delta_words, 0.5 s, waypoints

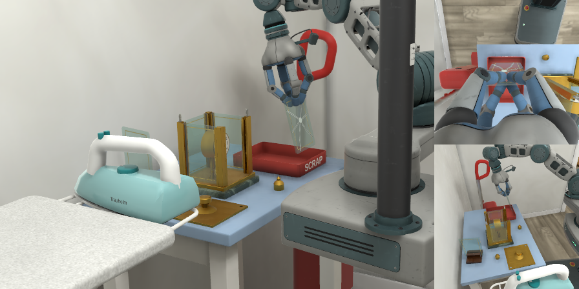R 176 379 1782, 21 96 -15, -97 19 -18, 5, tips 0 -13 157, 13 0 157, 0 11 157, -12 0 157. Base. Camera 560, -1 26 96, 100 4 0

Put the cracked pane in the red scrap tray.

R right 3 down 4 away 4 tipaway 0 close 5t499510495i483501490m497480488r513501493 B500500500
